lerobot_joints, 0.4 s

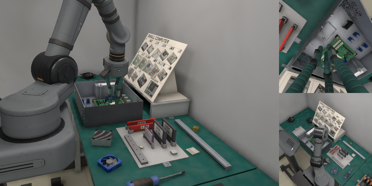R joints -64 32 19 126 7 35 -74, 377 347 92, 1 17 -99, -99 11 1, 18. Torso joints 718. Base. Camera 101 -578 491, 37 86 -35, 93 -38 5
{"j1.pos": -64.1, "j2.pos": 31.8, "j3.pos": 19.5, "j4.pos": 125.9, "j5.pos": 7.2, "j6.pos": 34.6, "j7.pos": -73.6, "grip.pos": 14, "t1.pos": 718.1, "forward.pos": 0.0, "left.pos": 0.0, "turn_left.pos": 0.0}

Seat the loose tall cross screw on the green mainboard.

{"j1.pos": -63.9, "j2.pos": 30.9, "j3.pos": 24.9, "j4.pos": 128.8, "j5.pos": 19.0, "j6.pos": 24.8, "j7.pos": -109.1, "grip.pos": 14, "t1.pos": 718.7, "forward.pos": 0.0, "left.pos": 0.0, "turn_left.pos": 0.0}
